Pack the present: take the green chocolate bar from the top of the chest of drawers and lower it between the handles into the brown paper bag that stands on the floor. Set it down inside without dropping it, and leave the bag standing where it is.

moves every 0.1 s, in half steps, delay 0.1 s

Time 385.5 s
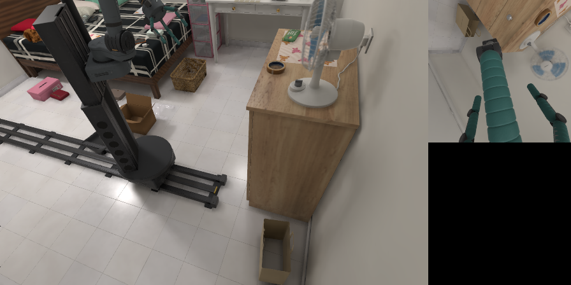C548 R439621526559558443566507575128e379543525

hold
B503498501
B510494504
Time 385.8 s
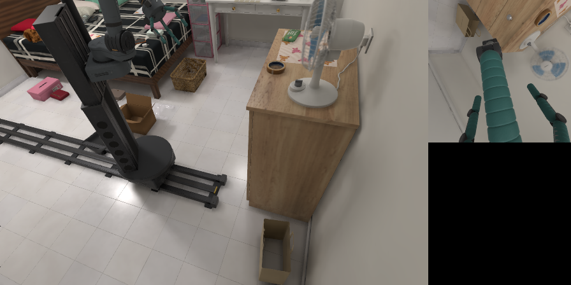C548 R439621526559557443566507575128e379543525

B520488507
B530481510
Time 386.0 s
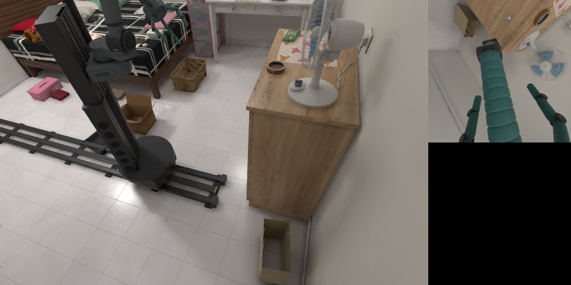C548 R443621526560557444565506576128e384543524

B539475513
B546470516
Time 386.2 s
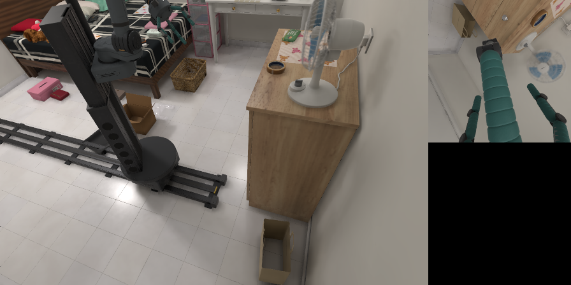C548 R453621525561557445564506577128e393543522

B550467518
B552465519
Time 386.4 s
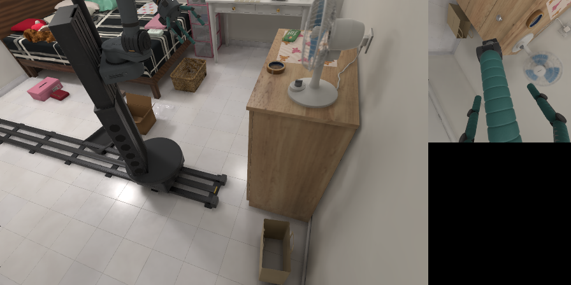C548 R466621523562557447562507579128e406543519

B553463520
B551463519
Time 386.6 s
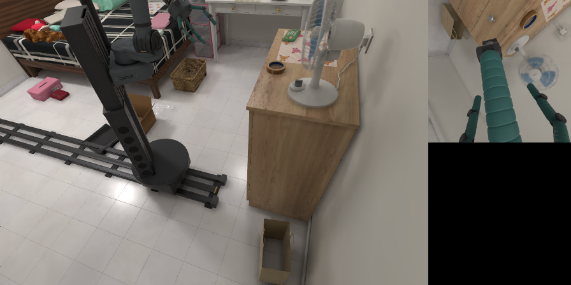C548 R479621522564558448559507580128e419543516

B548464518
B543467516
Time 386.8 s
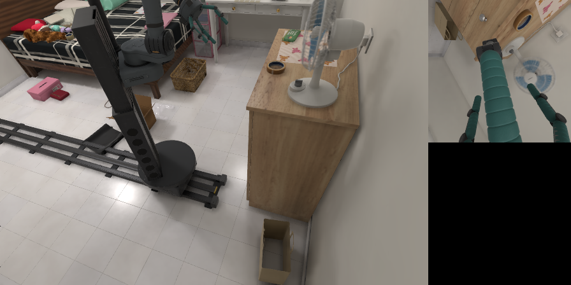C548 R492621521565558450557507582128e432543513

B536472514
B528477511
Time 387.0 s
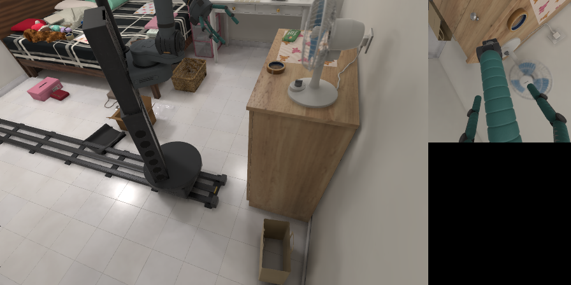C548 R502621520566558452555507583128e442543510

B520483508
B511491505
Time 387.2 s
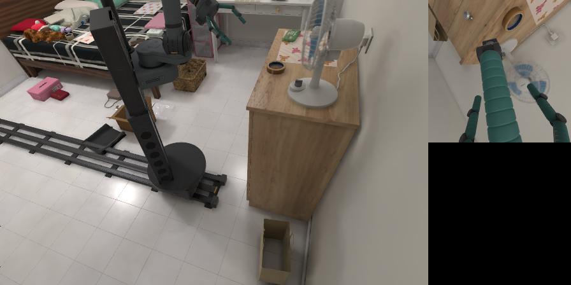C548 R508621519566558453554507584128e448543509

hold
hold
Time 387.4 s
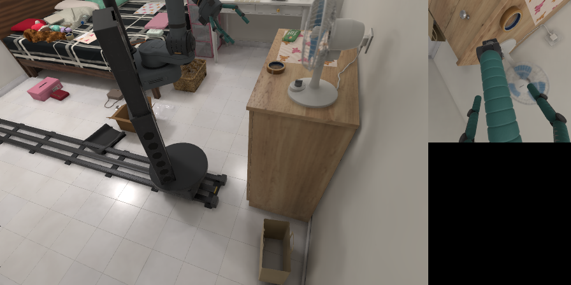C548 R509621519567558453554507584128e449543508

hold
hold
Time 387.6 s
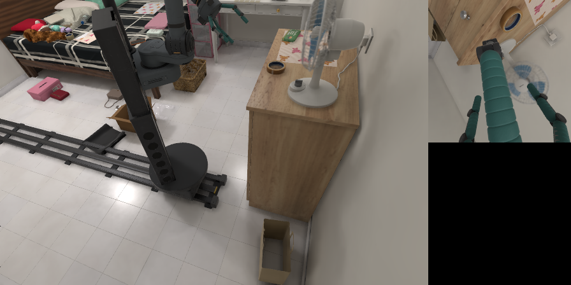C548 R508621519567557453554507584128e449543509

hold
hold
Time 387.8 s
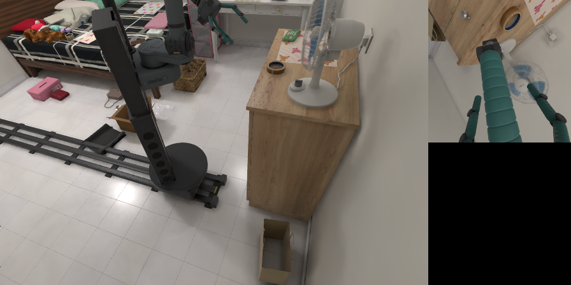C548 R508621519567558453554507584128e449543509

hold
R514504516512500496500
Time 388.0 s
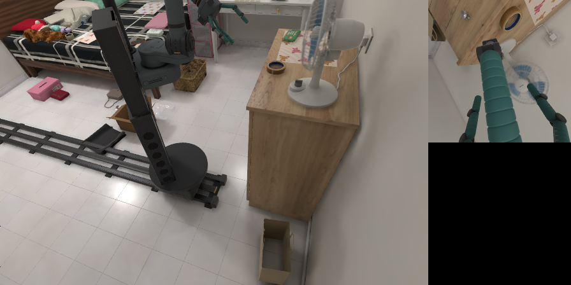C548 R508621519567558453554507584128e449543509

R534510532525498490500
R550516545534498486500
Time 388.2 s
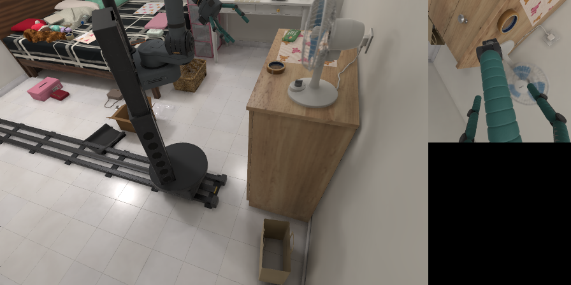C548 R512622522569559458554497584128e449543508

R559518557544498482500
R567518567553498483500
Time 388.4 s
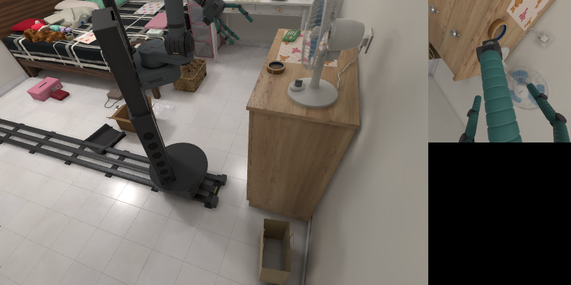C548 R518624528573560467553481583128e450544509

R573520573558496486500
R575522574560496490500
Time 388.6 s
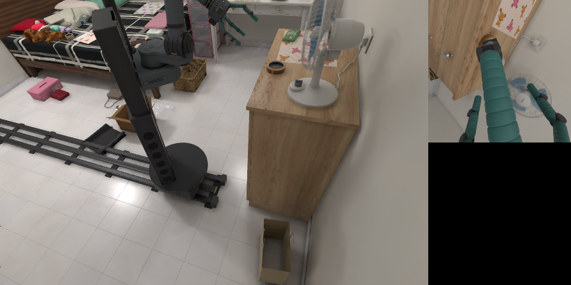C548 R526626536577561480551461577128e451544509

R572522574560496494500
R571520576560496501500
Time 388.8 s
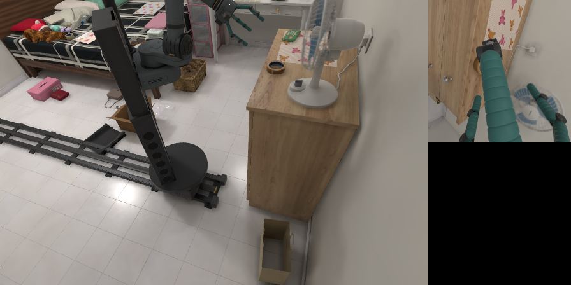C548 R534629544578562494549444566128e453545510

R574520575561496507500
R574522575561498511500
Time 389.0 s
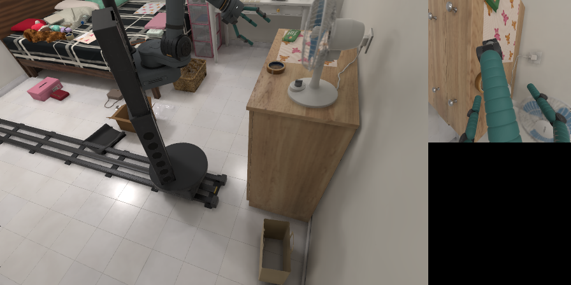C548 R542631552577563508550432553128e457547511

R572522574560498518500
R574520575556498523500
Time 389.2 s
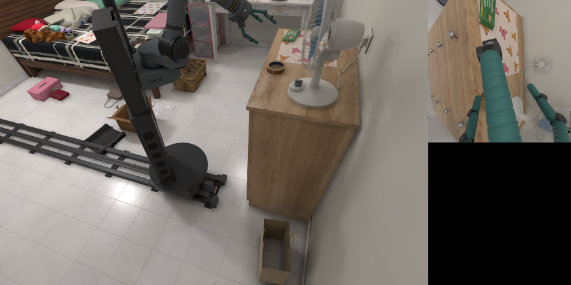C548 R550634560573565522555425537128e463550512

R573520573554498526500
R573520573552500530500
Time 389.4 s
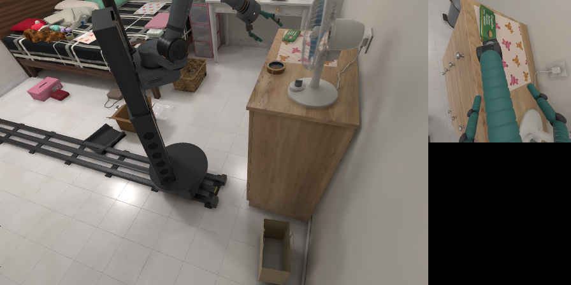C548 R558636568567566535563425522128e471554513

R573518573547500534500
R568512569540500531500
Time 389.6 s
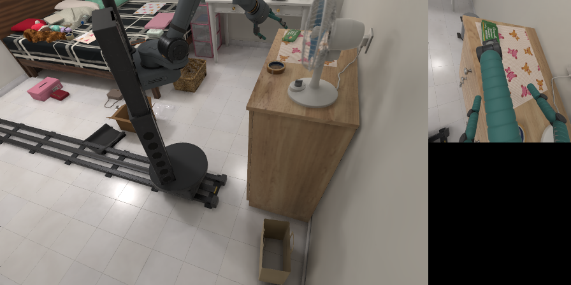C548 R566639575558567546572431509128e481557517

R561512565532502531500e580532537
R554512557528502531500e575542534
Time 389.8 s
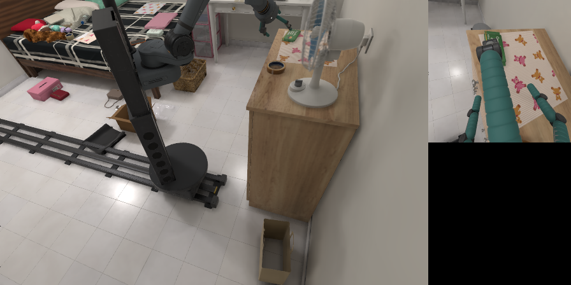C548 R573640583550568554580440500128e490560521

R551510547526502530500
R548512548523502528500
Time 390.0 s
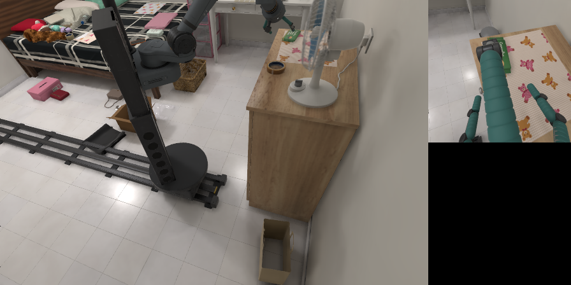C548 R578642588542568560587451494128e498565525

R537512539517502522500
R525506525511502516500
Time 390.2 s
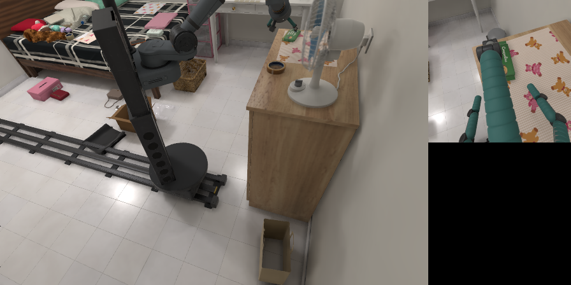C548 R582643592536568564591460491128e504571529

R513500510
hold
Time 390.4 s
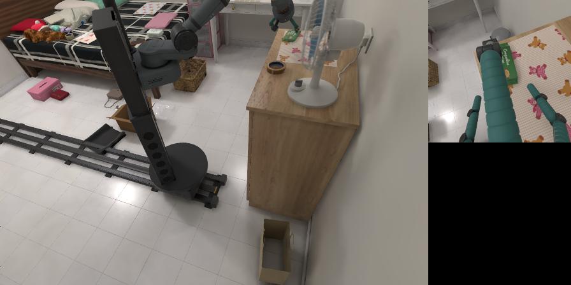C548 R584643593534568565593463490128e506573530

R499500502501500498500
R500498500
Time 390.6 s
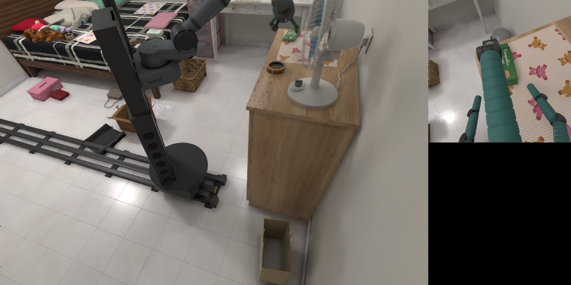C548 R584643594534567566592463490128e506573530

hold
R503502502
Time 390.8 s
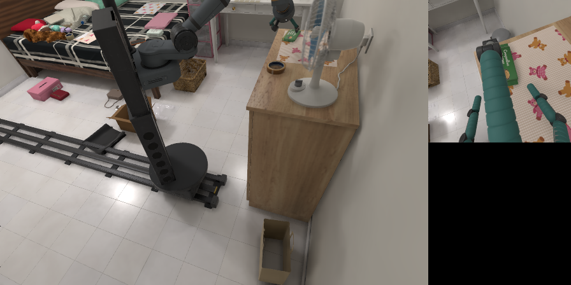C548 R584643593534567566592463490128e506573529

R511510513
R522520525500502500500
